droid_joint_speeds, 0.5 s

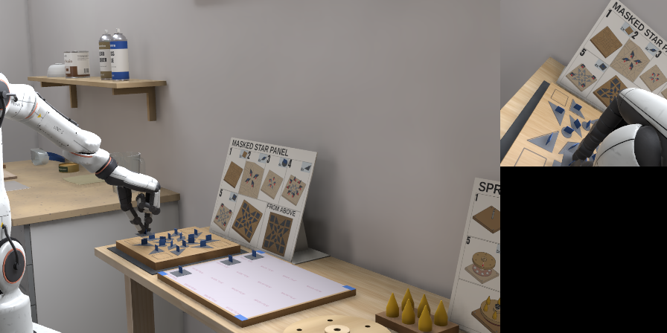R joints -21 -4 122 -64 47 69, 587 86 78, 11 -5 -99, 89 -44 12, 0, tips 22 57 176, 24 74 179, 9 63 89, -14 60 80, -31 59 72. Torso joints 411. Base. Camera -714 -1311 563, 78 61 -17, 61 -79 -3

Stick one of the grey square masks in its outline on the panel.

[-0.20, 0.17, -0.14, -0.09, 0.14, 0.16, 1.00, 0.000, 0.000, 0.000, 0.000, 0.000, 0.000, 0.000, 0.000, 0.000, 0.000, 0.000, 0.000, 0.000, 0.000, 0.000, 0.000, 0.000, 0.000, 0.000]
